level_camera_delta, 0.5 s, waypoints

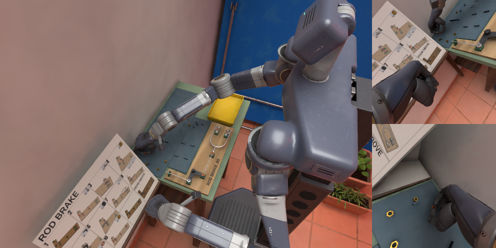R -195 1001 664, -1 100 0, -100 -1 -7, 2, tips 18 33 106, 18 58 108, 6 43 70, -10 40 62, -21 39 56. L -90 940 361, 1 100 0, 66 -1 -75, 0, tips 21 -44 80, 18 -47 124, 6 -44 74, -10 -40 66, -22 -39 60. Base. Camera 1005, 0 76 65, 100 0 0

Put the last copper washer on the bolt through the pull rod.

R568455465500499500498t500503497i501495497m500500496r500500496l500501497 L500500500t500500500i500499500m500500500r500500500l500500500
